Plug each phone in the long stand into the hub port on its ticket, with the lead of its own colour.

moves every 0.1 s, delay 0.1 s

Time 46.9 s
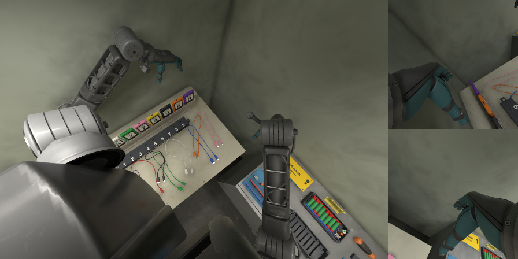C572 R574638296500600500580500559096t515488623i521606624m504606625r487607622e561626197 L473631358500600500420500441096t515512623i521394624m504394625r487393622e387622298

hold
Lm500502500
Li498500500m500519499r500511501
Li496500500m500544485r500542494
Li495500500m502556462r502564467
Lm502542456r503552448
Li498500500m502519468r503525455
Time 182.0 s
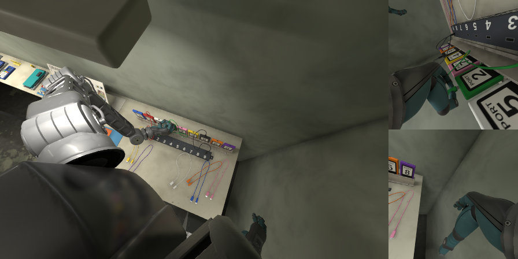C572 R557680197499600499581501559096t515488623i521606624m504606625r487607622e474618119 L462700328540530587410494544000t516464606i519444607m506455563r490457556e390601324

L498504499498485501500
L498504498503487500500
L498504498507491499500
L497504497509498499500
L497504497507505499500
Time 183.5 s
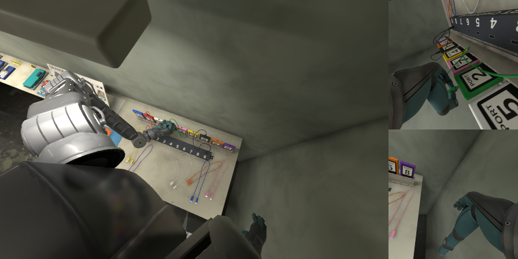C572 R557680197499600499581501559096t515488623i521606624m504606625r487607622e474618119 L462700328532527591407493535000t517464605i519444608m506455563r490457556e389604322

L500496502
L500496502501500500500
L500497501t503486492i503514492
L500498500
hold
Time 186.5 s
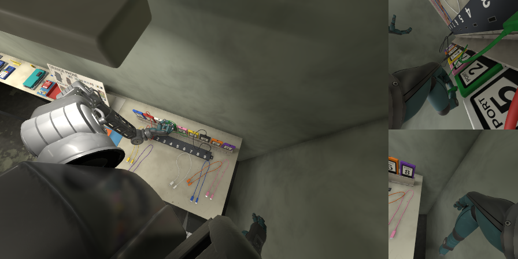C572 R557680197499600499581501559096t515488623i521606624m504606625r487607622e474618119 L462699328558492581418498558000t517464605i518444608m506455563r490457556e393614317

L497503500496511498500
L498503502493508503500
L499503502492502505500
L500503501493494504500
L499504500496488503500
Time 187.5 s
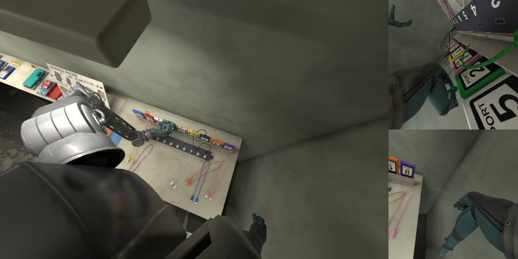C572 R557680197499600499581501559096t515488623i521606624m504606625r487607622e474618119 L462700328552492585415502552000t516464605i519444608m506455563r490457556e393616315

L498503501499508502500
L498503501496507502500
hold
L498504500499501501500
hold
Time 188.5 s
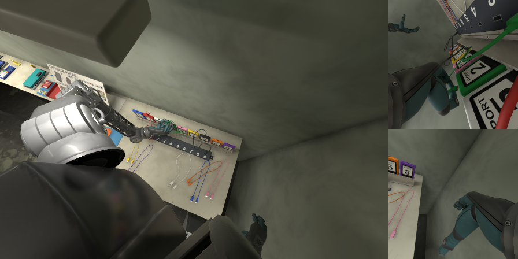C572 R557680197499600499581501559096t515488623i521606624m504606625r487607622e474618119 L462698329559495580420502559000t519464605i519444608m506455563r490457556e392612319

L500499500
L500499500
hold
hold
hold
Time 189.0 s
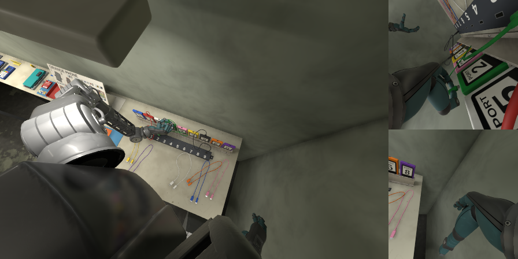C572 R557680197499600499581501559096t515488623i521606624m504606625r487607622e474618119 L462697329559495580420502559000t519464606i519444608m506455563r490457556e392611319

L497501495
L494502490
L492503486495499502500
L493503485490498504500
L493503483486498507500
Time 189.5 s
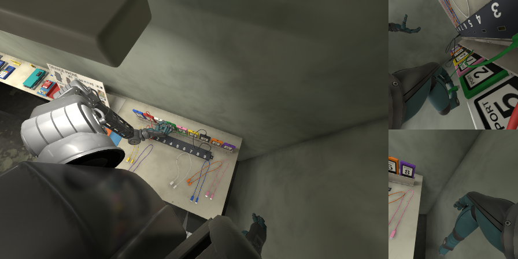C572 R557680197499600499581501559096t515488623i521606624m504606625r487607622e474618119 L460699324558502581419504558000t519464606i519444608m506455563r490457556e391610318

L492504480484497508500
L491504479483497508500
L491505477482497508500
L490506476482497508500
L490507475482497508500
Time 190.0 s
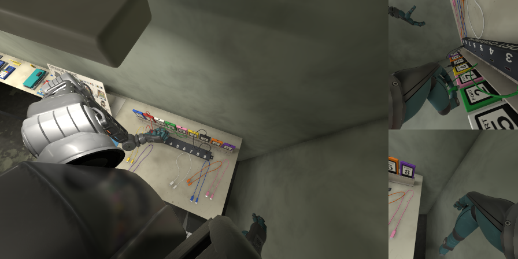C572 R557680197499600499581501559096t515488623i521606624m504606625r487607622e474618119 L455702313551535579415508552000t519464606i519444608m506455563r490457556e387604321

L490508474482497508500
L490509473482497508500
L489510472482497508500
L489511472482497508500
L489512472482497508500
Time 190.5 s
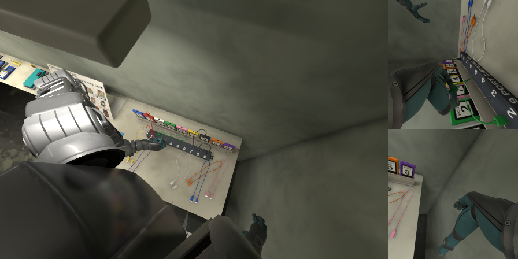C572 R557680197499600499581501559096t515488623i521606624m504606625r487607622e474618119 L449708298540565565411511544000t519464606i519444608m506455563r490457556e385601321

L489512471482498508500
L489513471482498508500
L489514472482497509500
L490515472482497509500e503504500
L491515473482497508500
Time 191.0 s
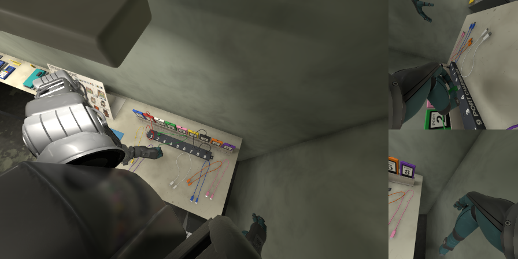C572 R557680197499600499581501559096t515488623i521606624m504606625r487607622e474618119 L443716282526587542407510536000t519464606i519444608m506455563r490457556e385601320

L491516475482497508500
L490516475482497508500
L491517476482497509500
L492518477482497509500
L493518480482497508500
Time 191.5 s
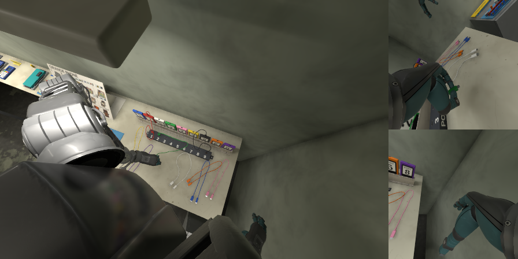C572 R557680197499600499581501559096t515488623i521606624m504606625r487607622e474618119 L437725268510599513404506529000t519464606i519444608m506455563r490457556e387605319

L493518482482497508500
L494519483482497508500
L494520484484497508500
L494525484490498505500
L494529484496499502500
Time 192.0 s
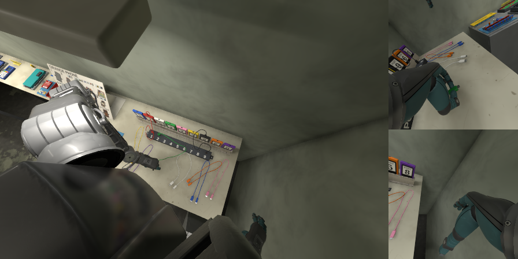C572 R557680197499600499581501559096t515488623i521606624m504606625r487607622e474618119 L434735259497599486403501523000t519464606i519444608m506455563r490457556e390612316

L495525488
L498518494
L499510500
L500504500
hold
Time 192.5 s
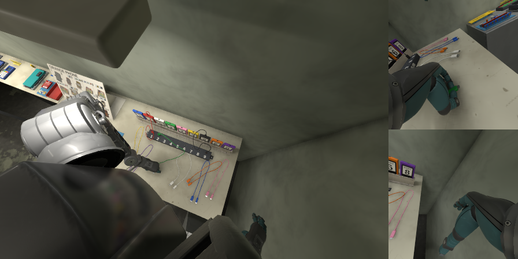C572 R557680197499600499581501559096t515488623i521606624m504606625r487607622e474618119 L432744255497599485403501523000t519464606i519444608m506455563r490457556e393619312

Lt501490495i501512493
Lt500497499i500504498
Lt500501500i499499500
Lt501503501i496497500
Lt501505501i499495500
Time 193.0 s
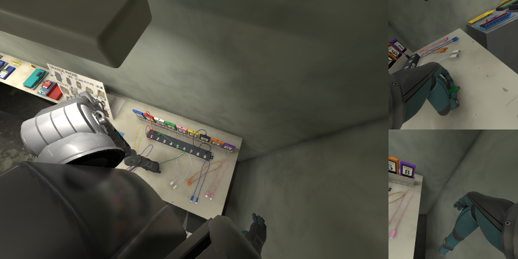C572 R557680197499600499581501559096t515488623i521606624m504606625r487607622e474618119 L432743255497599485403501523003t518466606i520442608m506455563r490457556e393619312

Lt499516500i498482499m500501505r500502504
Lt497522501i497476498m500500506r500501505
Lt496519501i497482499m500500506r500501505
L499501500t496513499i498494500m500500506r500501506
Li499502501m500501505r500501505
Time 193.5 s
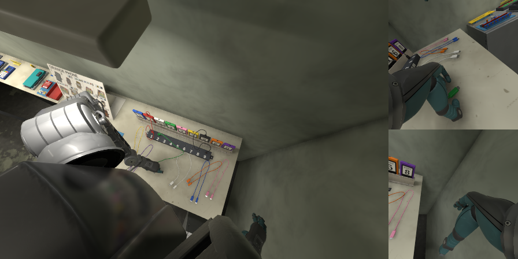C572 R557680197499600499581501559096t515488623i521606624m504606625r487607622e474618119 L433743255497599485403501523033t516485608i516419607m506456570r490459562e392618312

hold
Lt499506499
Lm500500501r500500501
Lt500505499
L498502502t500504499
L498501502
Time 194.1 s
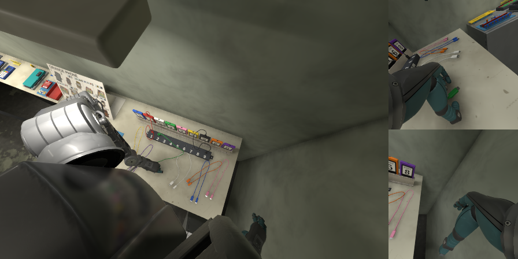C572 R557680197499600499581501559096t515488623i521606624m504606625r487607622e474618119 L433743255497599485403500523033t514487608i516422608m506456574r490460566e392618312

L498499501t500503499
L499496500t501502499
L500494499t501500499
L501491500t501495499
L500489500t501495499
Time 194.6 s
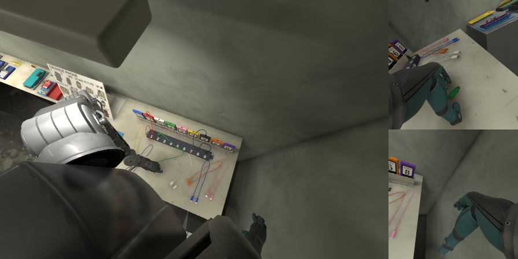C572 R557680197499600499581501559096t515488623i521606624m504606625r487607622e474618119 L432741255497599485403501523035t515489608i516422608m506456574r490460566e391616313

hold
L500497499
hold
hold
L499498502500499500500t501496499i501505500
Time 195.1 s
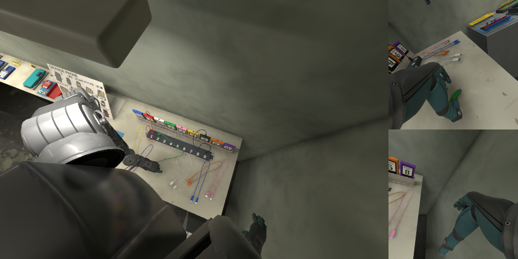C572 R557680197499600499581501559096t515488623i521606624m504606625r487607622e474618119 L432739255497599485403501523030t516484607i516422608m506456574r490460566e390615313

L499496505501497499500t501489499i501511500
L500493515502494498500t501488500i501511500
L501492522503492497500t500497499i500503498r500500499
L501496521502493498500t500502500i500503500r500501500
L500501513502495498500t500501500i500503500r500500499
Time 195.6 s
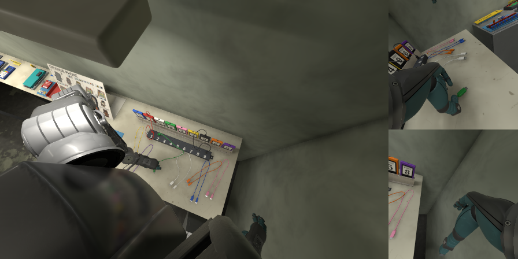C572 R557680197499600499581501559096t515488623i521606624m504606625r487607622e474618119 L433736262501599488401503515016t517475606i517432607m506456574r490460566e389612316

Lt500497499i501509498m500500498r500500498
L500502501t500496500i500501500m499500500r500499500
Li500501500r500500501
Lt501493498i501504498m500500499r500500499
Lt500499500i500501500m500500501r500500501
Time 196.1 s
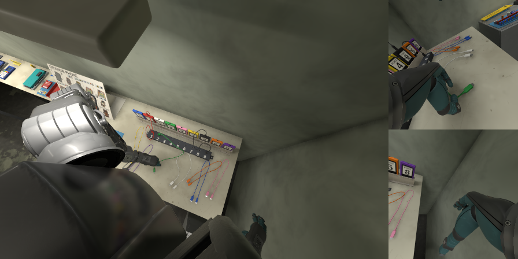C572 R557680197499600499581501559096t515488623i521606624m504606625r487607622e474618119 L433737264503599489401504512011t517473606i518436607m506456574r490460566e389612315

Li499498501
Lt500502501
hold
Li500499500
L499501496500496500500e501503499
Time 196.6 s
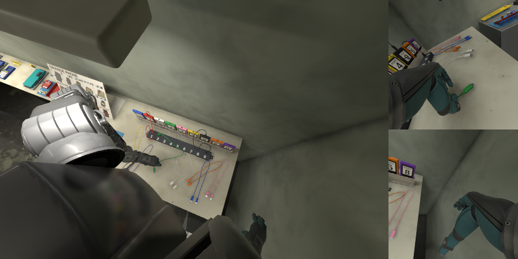C572 R557680197499600499581501559096t515488623i521606624m504606625r487607622e474618119 L433737264503599489401504512011t517471606i517435608m506456574r490460566e389612315

L498502492500492500500
L497505487500488500500
L495508486501485500500
L496512487501485500500
L498513489501487500500t500495500i500505500
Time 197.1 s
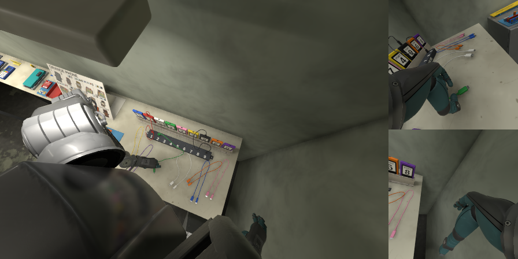C572 R557679197499600499581501559096t515488623i521606624m504606625r487607622e474618119 L431739259505599490400504493011t517471606i518435608m506456574r490460566e388617308

L500512493500492500500
L500510497
L500506500i501505500
Lt500499500i500505500
Lt500499501
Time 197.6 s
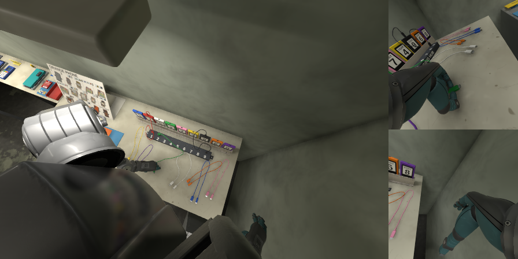C572 R557680197499600499581501559096t515488623i521606624m504606625r487607622e474618119 L431743257505599491401504484003t517466606i518440608m506457574r490460566e388620304

L500502500t501502500i500500499
Lt501499499i501502498m500500499r500500499
Lt501497498i501504497m500500497r500500497
hold
Lt500497500i500505499m500500497r500500497
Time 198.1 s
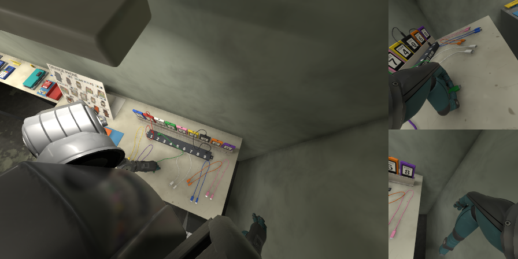C572 R557680197499600499581501559096t515488623i521606624m504606625r487607622e474618119 L431744257505599491401504484001t517466605i519442607m506456572r490460564e388621304

Lm500500497r500500497
Lm500500497
L500500501t501495498i501506497m500500497r500500497
L500496501t501490495i502510494m500500497r500499497
L501489501501500500500t502487493i503513492m500500497
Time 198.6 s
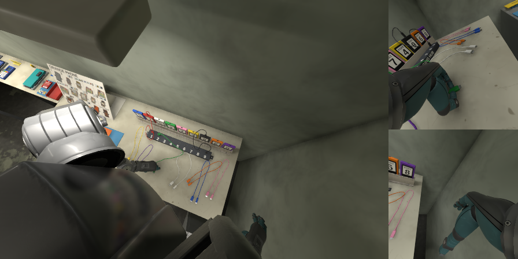C572 R557680197499600499581501559096t515488623i521606624m504606625r487607622e474618119 L431743257505599491401504484001t517466605i518442608m506456568r490459560e388620304

L501479501504501500500i503514492m500500497r500499497
L502471502508503500500t502485492i503515491m500500497r500499498
L503466505513504499500m500499498r500499498
L504465508517505498500m500499498r500499499
L505466511519506498500
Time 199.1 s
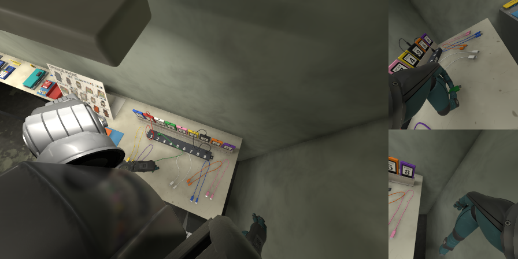C572 R557679197499600499581501559096t515488623i521606624m504606625r487607622e474618119 L432730259506600504401507488001t517465606i519443608m506456564r490458556e383612308

L507468514519506498500
L509470517519505498500
L510471518519505498500
L511473521519506498500
L511476524519506498500
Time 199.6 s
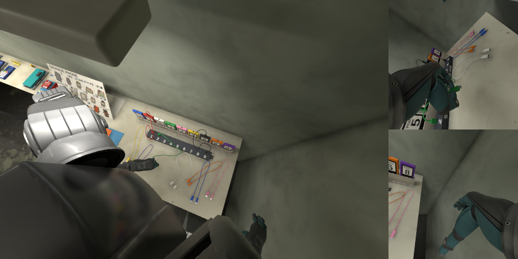C572 R557679197499600499581501559096t515488623i521606624m504606625r487607622e474618119 L437714268511593536401512501001t517465606i519443608m506455563r490457556e380606311

L512478526519506498500e503494509
L513479527519506498500
L514481529519506498500
L514484530518505498500
L514486532519505498500
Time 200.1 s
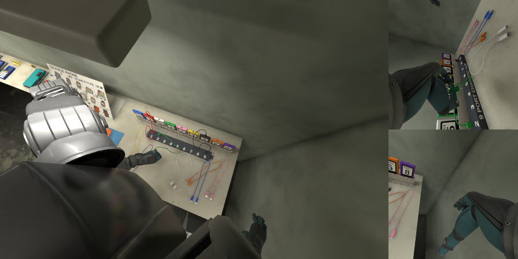C572 R557680197499600499581501559096t515488623i521606624m504606625r487607622e474618119 L443703283519575563402512516001t517465606i519443608m506455563r490457556e382603315

L514488533519505498500
L514490533519506498500
L515491534519506498500
L515493534519506498500
L515495535518505498500
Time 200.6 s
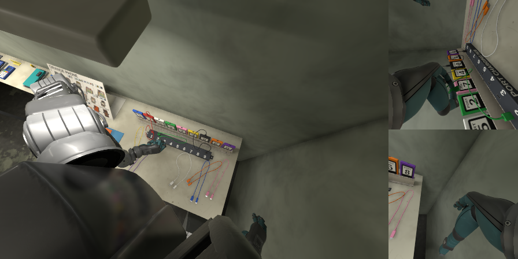C572 R557680197499600499581501559096t515488623i521606624m504606625r487607622e474618119 L451696301529550582405508529001t517465606i519443608m506455563r490457556e384602318

L515498535518505498500
L515500536518505498500
L515502537514504499500
L516502539508503499500
L513502533
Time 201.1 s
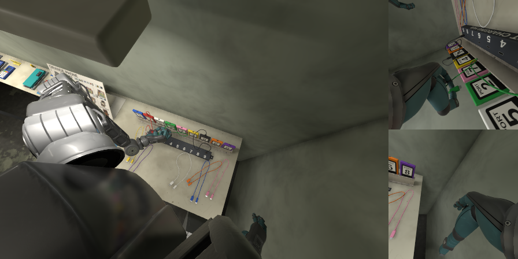C572 R557680197499600499581501559096t515488623i521606624m504606625r487607622e474618119 L459695320537524590408501538001t517465606i519443608m506455563r490457556e387604320

L509503522501500500500
L504503510
L502501504
L500500502
hold
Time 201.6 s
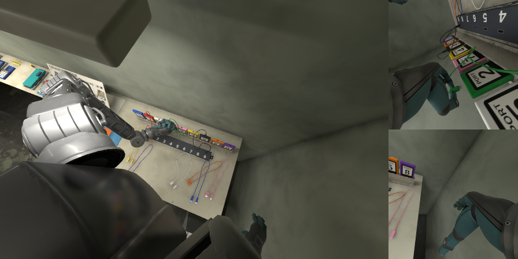C572 R557680197499600499581501559096t515488623i521606624m504606625r487607622e474618119 L463696329538522590408501539001t517465606i519443608m506455563r490457556e388604321

hold
hold
L499502499501503498500
L498505499501506496500
L498506499
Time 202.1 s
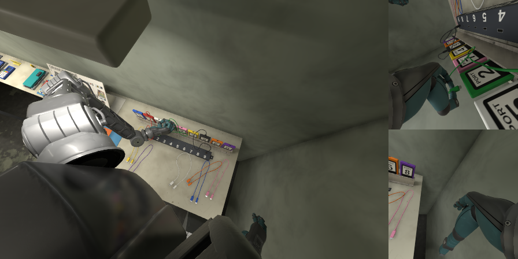C572 R557680197499600499581501559096t515488623i521606624m504606625r487607622e474618119 L462697328542520589409503542001t517465606i519443608m506455563r490457556e388605321

L499505499500502499500
L500505499
L499505499
hold
hold
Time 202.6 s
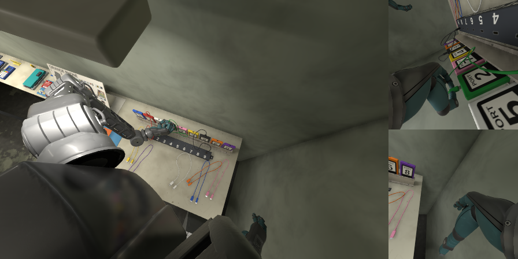C572 R557680197499600499581501559096t515488623i521606624m504606625r487607622e474618119 L462699328544519588410504544001t516465605i519443608m506455563r490457556e389606320

L499502499
hold
hold
hold
hold
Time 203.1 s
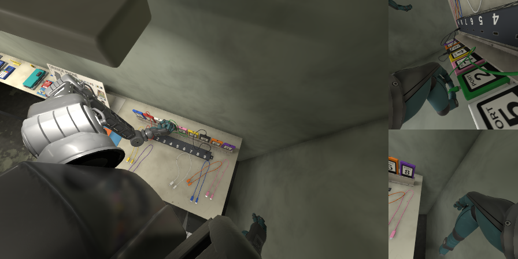C572 R557680197499600499581501559096t515488623i521606624m504606625r487607622e474618119 L462699328544519588410504544001t516465605i519443608m506455563r490457556e389606320

L498502500500500500500t504485492i502516490
L498502500499500498500t505484491i503517489
L497504500498501496500
L496504499498503494500i503517488
L496504499499504493500t504483491i504517489
L496504500498505495500
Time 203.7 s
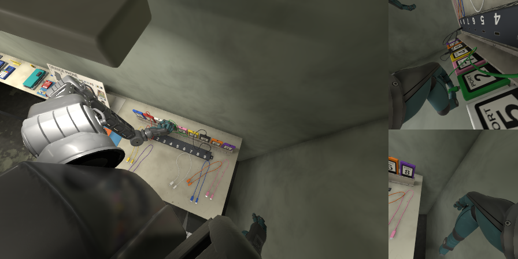C572 R557680197499600499581501559096t515488623i521606624m504606625r487607622e474618119 L462699328547518586412511546000t517465605i519444608m506455563r490457556e389608319

L498503501495505500500
L499502502492500503500
L499503502491494504500
L499503500493489503500
L499503500497485502500
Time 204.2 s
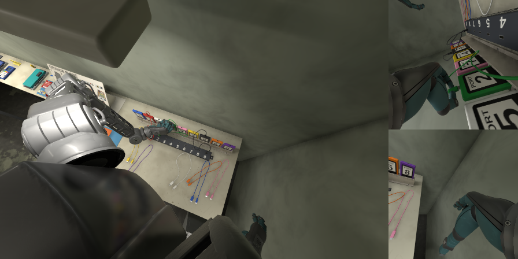C572 R557680197499600499581501559096t515488623i521606624m504606625r487607622e474618119 L462700329546527584411516543000t517464606i518443608m506455563r490457556e389606320

L499504498502485500500
L498504497506488499500
L497504497508496499500
L497504497508503499500
L498503499504507500500
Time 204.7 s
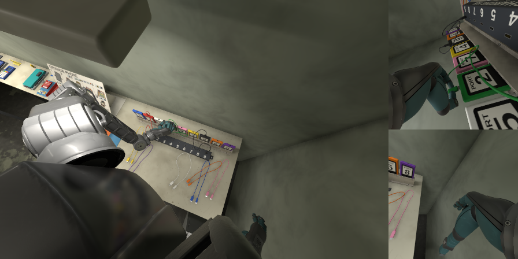C572 R557680197499600499581501559096t515488623i521606624m504606625r487607622e474618119 L461700329532521593406516529000t516464606i518443608m506455563r490457556e389611315

L498503500498508501500
L498503501496506502500
hold
hold
hold
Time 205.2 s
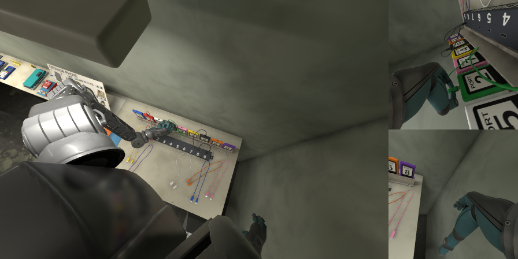C572 R557680197499600499581501559096t515488623i521606624m504606625r487607622e474618119 L462700329540522589409516537000t516464606i518443608m506455563r490457556e388609318

L498504499501501502500
L498504499502503503500
L498504499503504503500
L498505499505506503500
L498504499502506503500
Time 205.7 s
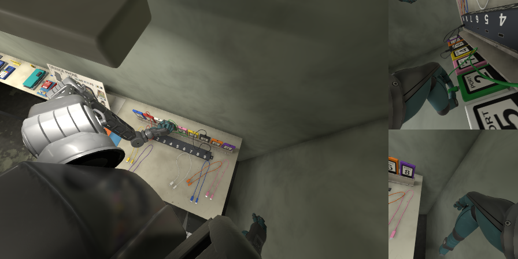C572 R557680197499600499581501559096t515488623i521606624m504606625r487607622e474618119 L462700328543520588410512541000t516464606i518443608m506455563r490457556e389608318

L498503500497506504500
L498503501493501504500
L499503501492494504500
L499504500494488503500
L499504499497485502500
